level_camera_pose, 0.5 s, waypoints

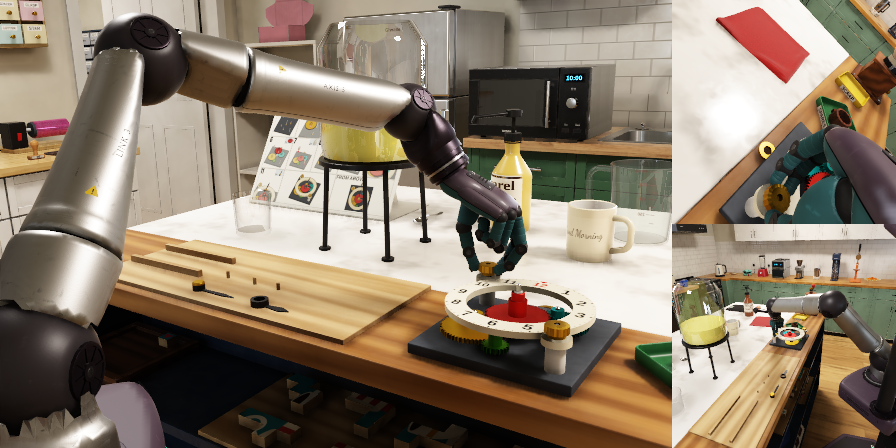R 203 284 861, -1 100 1, 93 2 -36, 19, tips 13 27 124, 24 62 124, 6 61 125, -10 43 56, -22 42 50. Base. Camera 359, -1 25 97, 100 3 0
R551571465499600501593502464019t500500500i500500500m500500500r500500500l500500500 B500500500

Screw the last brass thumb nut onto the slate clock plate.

R551571466500600500522500402004t503514497i500497499m500494499r500499500
